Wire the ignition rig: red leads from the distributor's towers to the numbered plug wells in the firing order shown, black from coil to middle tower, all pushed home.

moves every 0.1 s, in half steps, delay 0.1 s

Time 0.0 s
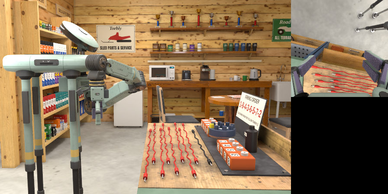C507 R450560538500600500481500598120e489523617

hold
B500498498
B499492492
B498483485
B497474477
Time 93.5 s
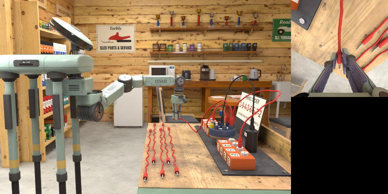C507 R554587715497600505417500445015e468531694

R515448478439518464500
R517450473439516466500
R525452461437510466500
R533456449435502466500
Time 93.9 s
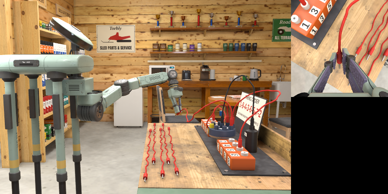C507 R557577710520591463411501455015e463538700

R548462431439490466500
R564472414445476468500
R583480404449464467500e453570527
R599490399453454467500
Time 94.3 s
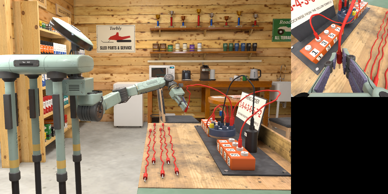C507 R568569696543562434416501446015e460551704

R609502407459450465500
R610510419467450465500
R602514431477460473500
R596514435485472480500
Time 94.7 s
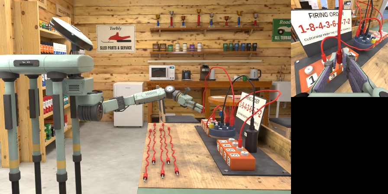C507 R589570678575531442438501421015e454565707

R578512446492486490500
R555508464
R529504481
R512502492
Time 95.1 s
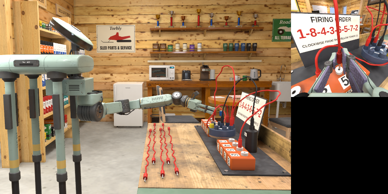C507 R604571669581523447445500416015e463570703

hold
hold
hold
R502510500
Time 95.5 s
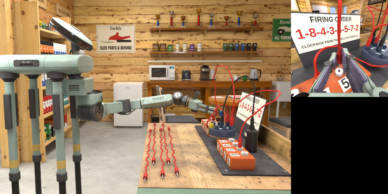C507 R604571669582524447446500416015e465570702

R502520500
R502528500
R500528500
R500532500
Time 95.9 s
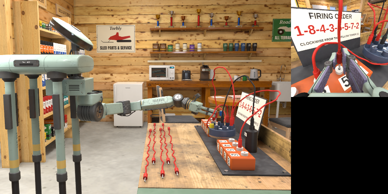C507 R605575669582523447446500416015e465572702

R500542500
R502540498
R500542500
R502548498
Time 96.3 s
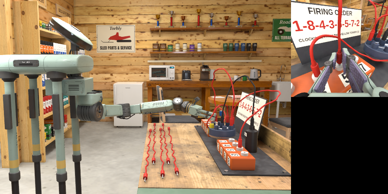C507 R604580669582522447446500416015e464577702

R502546498
R502542498
hold
R504532498
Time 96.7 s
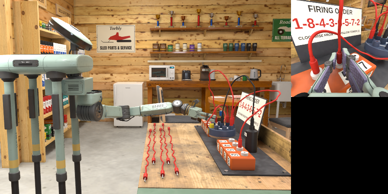C507 R604583669583520447446500416015e464580701

R504520498
R504508498
R502498498
R502496498
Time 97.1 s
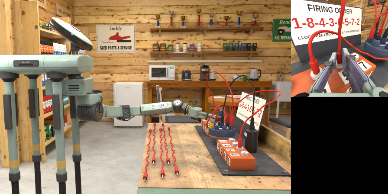C507 R604582669582522447446500416015e464579701

hold
hold
hold
hold
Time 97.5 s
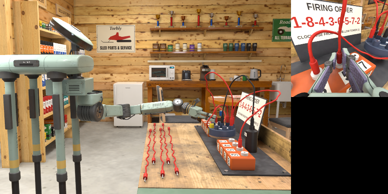C507 R604582669582523447446500416015e464577702

hold
hold
hold
hold
R502496498502500500510
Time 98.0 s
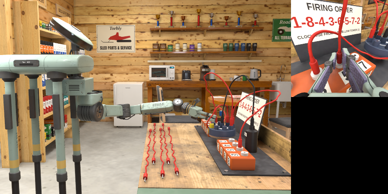C507 R604582669582523447446500416015e464577702

R502496498502500500509
hold
hold
R496500504
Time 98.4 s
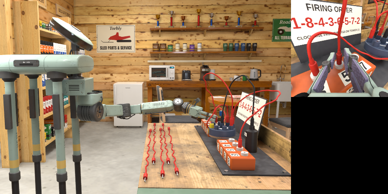C507 R605582668582524447446501416024e465577701

R478492515
R457480527
R435460542502504504500
R423446548506512510500e449456524
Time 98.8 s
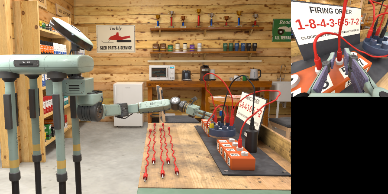C507 R599579672582524448446501416024e460576703

R421432550515526518500e476426515
R427428544523540527500
R425424538529546531500
R417430534533546533500
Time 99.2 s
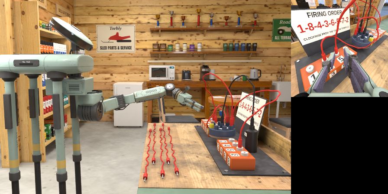C507 R583566682566541437430501428024e455563706

R397442537539548531500
R383460535543548529500
R385488531543546525500
R395510525545546521500
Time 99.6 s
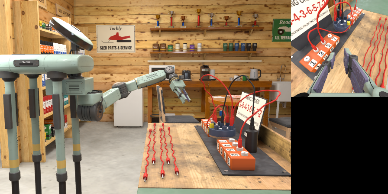C507 R562556689534569436411501454024e460543702

R411532521549544519500
R428544516555540516500
R448554514558534514500e478458493
R462560511562530512500e474456491
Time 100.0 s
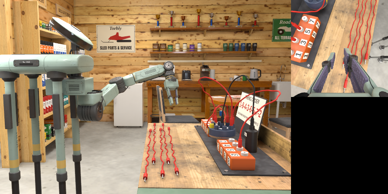C507 R545563693509591459402501481024e456535701

R472564511562524508500e476460491
R478566511562522506500e478468493
R484568508562520502500e486492500
R490570506560518500500e494514508
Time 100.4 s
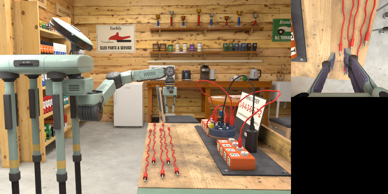C507 R540576695500600501400500499024e451527700

R496562504540512499500e502534514
R500550502520506499500e504532512
R500528500e502520508
R500510498502500500500
